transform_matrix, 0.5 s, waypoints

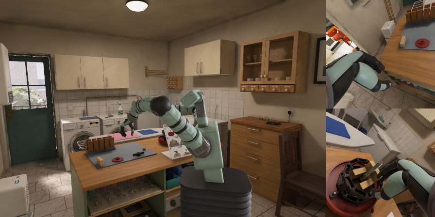R 408 -647 1088, 5 -15 -99, -19 -97 13, 30, tips 12 18 104, 18 60 105, 4 61 105. L 497 124 1169, -7 -27 -96, -98 -15 12, 30, tips 12 -18 104, 18 -60 105, 3 -61 105. Base. Camera 11 1217 1474, 23 -96 -12, -97 -23 -1
right matrix: 0.982 -0.185 0.048 0.408 -0.177 -0.973 -0.146 -0.647 0.073 0.135 -0.988 1.088; gripper: 0.030; thumb: 0.012 0.018 0.104; index: 0.018 0.060 0.105; middle: 0.004 0.061 0.105
left matrix: 0.171 -0.983 -0.073 0.497 -0.952 -0.146 -0.269 0.124 0.254 0.116 -0.960 1.169; gripper: 0.030; thumb: 0.012 -0.018 0.104; index: 0.018 -0.060 0.105; middle: 0.003 -0.061 0.105
base: 0.000 0.000 0.000

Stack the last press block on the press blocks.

right matrix: 0.921 0.389 -0.023 0.454 0.385 -0.918 -0.097 -0.515 -0.059 0.080 -0.995 1.060; middle: 0.004 0.060 0.106
left matrix: 0.171 -0.983 -0.073 0.497 -0.952 -0.146 -0.270 0.123 0.255 0.116 -0.960 1.169; gripper: 0.029; thumb: 0.012 -0.019 0.104
